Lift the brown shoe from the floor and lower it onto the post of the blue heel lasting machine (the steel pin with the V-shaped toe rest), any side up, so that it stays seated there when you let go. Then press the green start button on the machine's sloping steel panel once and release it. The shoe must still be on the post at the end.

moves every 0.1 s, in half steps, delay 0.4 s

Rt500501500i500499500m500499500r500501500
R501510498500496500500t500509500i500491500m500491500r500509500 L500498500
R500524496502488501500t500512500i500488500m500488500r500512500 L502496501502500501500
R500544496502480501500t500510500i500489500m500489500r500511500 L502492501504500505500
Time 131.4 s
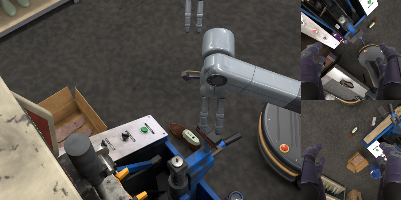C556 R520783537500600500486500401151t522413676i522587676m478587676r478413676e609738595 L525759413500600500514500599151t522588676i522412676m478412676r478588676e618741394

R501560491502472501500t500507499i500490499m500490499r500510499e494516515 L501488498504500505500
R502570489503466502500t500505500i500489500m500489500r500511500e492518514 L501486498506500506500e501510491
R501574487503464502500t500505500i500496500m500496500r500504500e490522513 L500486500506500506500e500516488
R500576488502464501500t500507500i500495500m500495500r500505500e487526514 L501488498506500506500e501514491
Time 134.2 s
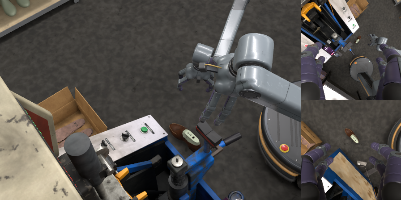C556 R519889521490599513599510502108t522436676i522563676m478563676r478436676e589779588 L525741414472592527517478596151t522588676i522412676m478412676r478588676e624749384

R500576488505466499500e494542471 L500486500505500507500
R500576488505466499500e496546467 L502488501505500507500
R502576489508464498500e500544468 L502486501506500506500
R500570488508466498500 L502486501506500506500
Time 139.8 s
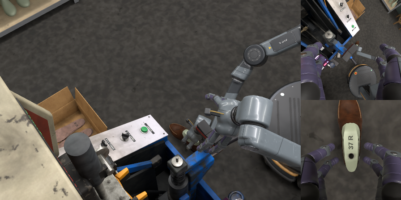C556 R520999515486598517577499564067t522453676i522540675m478540675r478460675e598889560 L525789414461585536520470593151t522588676i522412676m478412676r478588676e625808382

Rt500499500
hold
Rt500505500i500496500m500496500r500504500
Ri500495500m500495500r500505500
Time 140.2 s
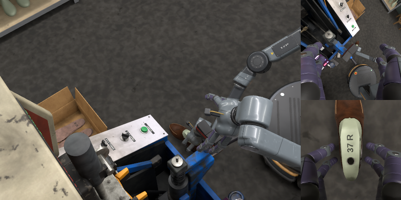C556 R520999515486597517577500564082t522449676i522551676m478550676r478449676e601892556 L525789414461585536520470593151t522588676i522412676m478412676r478588676e625808382

Rt500505500i500495500m500495500r500505500
Rt500505500i500495500m500495500r500505500
Rt500505500i500495500m500495500r500505500
Rt500505500i500495500m500495500r500505500
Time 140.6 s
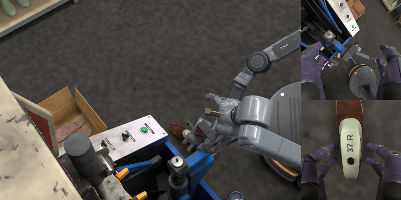C556 R520999515485597517577500564076t522453676i522548676m478548676r478452676e601892556 L525789414461585536520470593151t522588676i522412676m478412676r478588676e625808382

Rt500505500i500495500m500495500r500505500
Rt500505500i500495500m500495500r500505500
Rt500505500i500495500m500495500r500505500
Rt500505500i500495500m500495500r500505500
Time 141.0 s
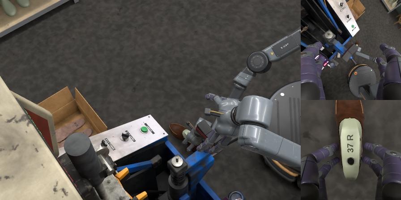C556 R520999515485597517577500564064t522459676i522542676m478542676r478458676e601892556 L525789414461585536520470593151t522588676i522412676m478412676r478588676e625808382

Rt500499500i500501500m500501500r500505500
Rt500505499i500492499m500492499r500507499
Rt500517496i500475494m500476494r500523494
Rt500528491i500460486m500461486r500537486
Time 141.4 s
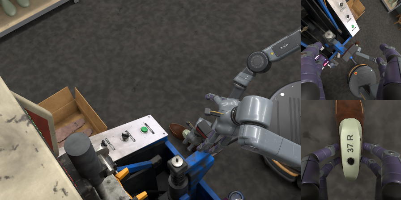C556 R520999515485597517576500564056t522463676i522539676m478538676r478463676e601892556 L525789414461585536520470593151t522588676i522412676m478412676r478588676e625808382

Rt500531489i500457483m500458483r500541483
Rt500530489
Rr500540484
Rm500459484
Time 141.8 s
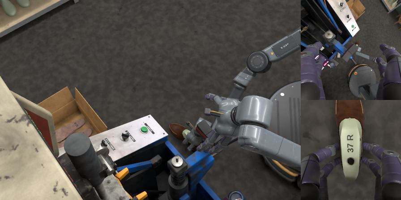C556 R520999515485597517577500564053t522465676i522537676m478536676r478465675e601892556 L525789414461585536520470593151t522588676i522412676m478412676r478588676e625808382

hold
R500496500 Lt500496500i500504500m500504500r500496500
R500476500500504500500 L502498501t500488500i500512500m500512500r500488500
R498450499499506502500 L503496502503502499500t500488500i500512500m500512500r500488500
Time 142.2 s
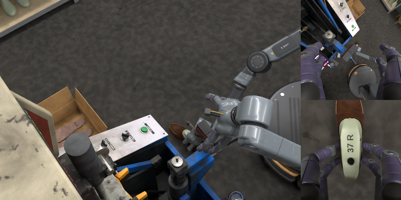C556 R520999515485597517576500564052t522465675i522537676m478536675r478465675e601892556 L525789413461585536520470593151t522588676i522412676m478412676r478588676e625808382

R496420500496510502500 L508494502506504501500t500491500i500511500m500511500r500489500
R498396499496512502500 L511494502507504500500t500494500i500511500m500511500r500489500
R498384499496514502500e466424563 L511494502507502500500t500495500i500511500m500511500r500489500
R498384496496514502500e473426551 L510494503509502501500t500495500i500509500m500509500r500491500
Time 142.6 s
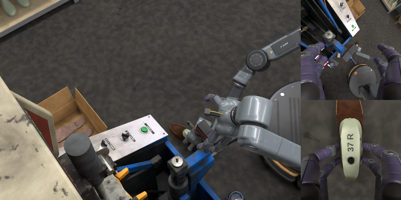C556 R520999515486597517578500563052t522465675i522537676m478536675r478465675e598889561 L525788414462585537521469593134t522577676i522423676m478423676r478577676e625808382

R499384495495516501500e481434549 L511494502509504501500t500493500i500504500m500504500r500496500
R501384494493516500500e487438550 L510494499510504499500t500492500i500503500m500503500r500497500
R500384496493516500500e492440546 L511492502510504499500t500497500i500511500m500511500r500489500
R500384493490516501500e495444544 L511492502509504501500t500501500i500501500m500501500r500499500
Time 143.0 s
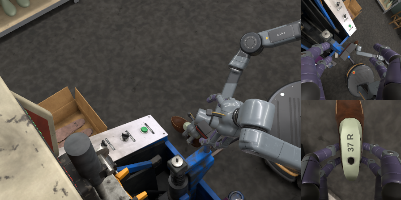C556 R520993514485598514584504555052t522465675i522537676m478536675r478465675e591873576 L527787415462582543523464590114t522569676i522436676m478436676r478564676e625810381

R501384491488516500500e499446541 L510492503509506501500t500496500i500506500m500506500r500494500
R502384489487518499500e501450538 L511490504510506499500t500498500i500496500m500496500r500504500
R501386487482518499500e505454540 L512490503512504500500
R504386486480518498500e508460542 L513492501512504500500
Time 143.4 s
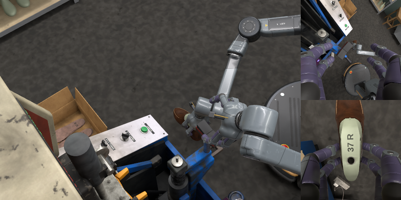C556 R520969513486599508589509544052t522465675i522537676m478536675r478465675e589861587 L529786415464579549525457587101t522563676i522443676m478443676r478557676e625811380

R503386483477520496500e511466541 L512492503512506500500
R504388481474520494500e512466539 L512490503512506500500
R504392481472520493500 L512490503512504500500
R505394480472520493500 L514492504513504501500
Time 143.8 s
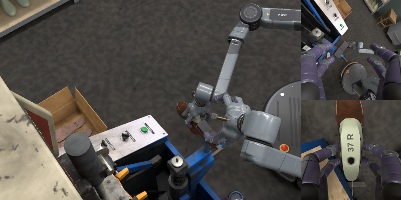C556 R521946510487599496595513530052t522465675i522537676m478536675r478465675e591851597 L532784415466575557528450582102t522561676i522440676m478440676r478560676e626813379

R506396478470520492500 L514492504513506501500
R506396478470518492500e513482529 L513490501512506500500
R505394480469518489500e513484526 L514490504512504500500
R505392480470518487500e510488519 L514490504512504503500
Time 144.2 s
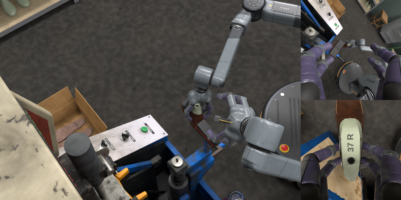C556 R522923505490597477598513512052t522465675i522537676m478536675r478465675e594847606 L535782416468569565531443576103t522561676i522440676m478440676r478560676e626815378

R505394480471518486500e511486518 L512492503512506503500
R506394478471516486500e508490514 L512492503512506500500
R505392480470516485500e510490515 L514490504512504500500
R505392480470516485500e506492510 L514490504513504501500
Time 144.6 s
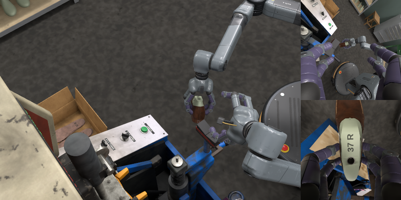C556 R524901500493589456600506495052t522465675i522537676m478536675r478465675e598844613 L537779417470563572535437569103t522561676i522440676m478440676r478560676e627818377

R505392480471514483500e507490508 L512492503513504501500
R506394478472514481500e504490505 L512492503513504501500
R507392481472512481500e500492500 L514492504513504501500
R508392479472512481500e502492501 L514490504512506503500
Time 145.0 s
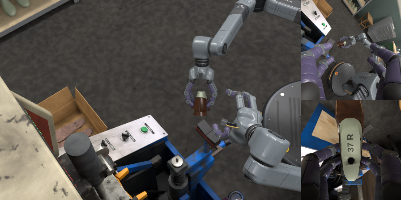C556 R525878494495578437598492483052t522465675i522537676m478536675r478465675e600842616 L540777418473556578537431562103t522561676i522440676m478440676r478560676e628820375

R506394478472512481500e499492497 L512492503511506502500
R506394478472510481500e499494497 L512492503512504500500
R508392479471508478500e497494494 L514490504513504501500
R508394479472508477500e496494491 L514490504512504503500
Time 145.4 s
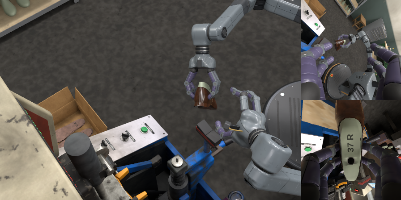C556 R527852488498560420593472476052t522465675i522537676m478536675r478465675e600840617 L543775419475547585540425553103t522561676i522440676m478440676r478560676e629824374

R506396478472508477500e494496487 L512492503512504503500
R506396478469506477500e492494486 L514492504513504501500
R509396477469504477500e494496487 L513490505513504501500
R508396479470504476500e491494483 L513490505512504503500
